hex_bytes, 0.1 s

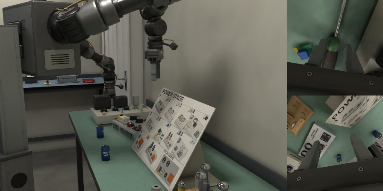R 51 178 1317, 0 100 0, -26 0 -97, 60. L -214 458 1923, 5 99 -16, 32 -17 -93, 38. Base. Camera 490, 0 19 98, 100 1 0

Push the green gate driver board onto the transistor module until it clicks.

80080080080080080074C7E47F375782B7DB941990800800800
